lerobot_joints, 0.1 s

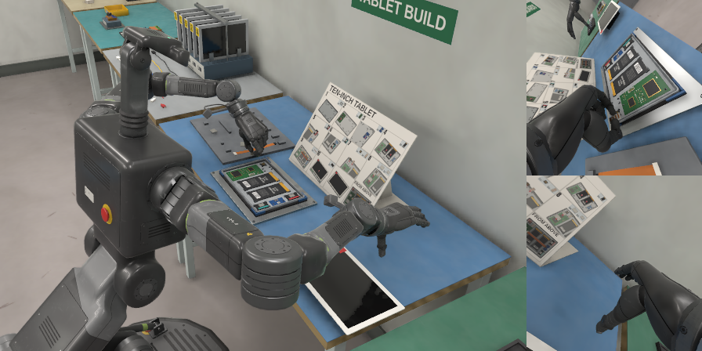R joints 52 107 -53 121 -138 25 -121, 475 -480 106, 41 -8 -91, 91 -4 42, 96, tips 15 -12 123, 21 106 124, 4 106 125, -13 107 122, -28 104 102. L joints 98 48 -89 101 109 -55 -51, 509 112 50, 20 -4 -98, 7 100 -3, 2, tips 17 -34 106, 18 -57 108, 7 -44 65, -10 -42 59, -21 -41 53. Torso joints 178. Base. Camera -371 -975 878, 54 64 -55, 77 -64 1
{"right_j1.pos": 51.8, "right_j2.pos": 107.5, "right_j3.pos": -53.4, "right_j4.pos": 120.9, "right_j5.pos": -138.4, "right_j6.pos": 24.9, "right_j7.pos": -120.8, "right_grip.pos": 100, "right_thumb_x.pos": 15.0, "right_thumb_y.pos": -12.1, "right_thumb_z.pos": 123.1, "right_index_x.pos": 21.1, "right_index_y.pos": 105.7, "right_index_z.pos": 124.2, "right_middle_x.pos": 3.9, "right_middle_y.pos": 106.3, "right_middle_z.pos": 125.3, "right_ring_x.pos": -12.5, "right_ring_y.pos": 106.7, "right_ring_z.pos": 121.6, "right_little_x.pos": -28.1, "right_little_y.pos": 104.4, "right_little_z.pos": 102.2, "left_j1.pos": 98.1, "left_j2.pos": 48.0, "left_j3.pos": -89.0, "left_j4.pos": 101.1, "left_j5.pos": 109.3, "left_j6.pos": -54.7, "left_j7.pos": -51.3, "left_grip.pos": 2, "left_thumb_x.pos": 17.5, "left_thumb_y.pos": -34.0, "left_thumb_z.pos": 106.3, "left_index_x.pos": 18.4, "left_index_y.pos": -56.9, "left_index_z.pos": 108.0, "left_middle_x.pos": 6.6, "left_middle_y.pos": -44.3, "left_middle_z.pos": 65.1, "left_ring_x.pos": -9.6, "left_ring_y.pos": -41.5, "left_ring_z.pos": 58.5, "left_little_x.pos": -21.4, "left_little_y.pos": -40.7, "left_little_z.pos": 53.4, "t1.pos": 177.7, "forward.pos": 0.0, "left.pos": 0.0, "turn_left.pos": 0.0}

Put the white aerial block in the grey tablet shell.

{"right_j1.pos": 51.8, "right_j2.pos": 107.4, "right_j3.pos": -53.6, "right_j4.pos": 120.9, "right_j5.pos": -138.5, "right_j6.pos": 24.9, "right_j7.pos": -120.7, "right_grip.pos": 100, "right_thumb_x.pos": 14.9, "right_thumb_y.pos": -12.0, "right_thumb_z.pos": 123.1, "right_index_x.pos": 21.1, "right_index_y.pos": 105.6, "right_index_z.pos": 124.3, "right_middle_x.pos": 3.9, "right_middle_y.pos": 106.3, "right_middle_z.pos": 125.3, "right_ring_x.pos": -12.6, "right_ring_y.pos": 106.7, "right_ring_z.pos": 121.6, "right_little_x.pos": -28.1, "right_little_y.pos": 104.4, "right_little_z.pos": 102.2, "left_j1.pos": 98.3, "left_j2.pos": 37.1, "left_j3.pos": -90.2, "left_j4.pos": 91.8, "left_j5.pos": 111.2, "left_j6.pos": -60.6, "left_j7.pos": -52.2, "left_grip.pos": 0, "left_thumb_x.pos": 18.2, "left_thumb_y.pos": -36.9, "left_thumb_z.pos": 105.0, "left_index_x.pos": 19.0, "left_index_y.pos": -53.3, "left_index_z.pos": 106.3, "left_middle_x.pos": 6.6, "left_middle_y.pos": -44.4, "left_middle_z.pos": 65.1, "left_ring_x.pos": -9.7, "left_ring_y.pos": -41.7, "left_ring_z.pos": 58.3, "left_little_x.pos": -21.2, "left_little_y.pos": -40.7, "left_little_z.pos": 53.4, "t1.pos": 178.1, "forward.pos": 0.0, "left.pos": 0.0, "turn_left.pos": 0.0}
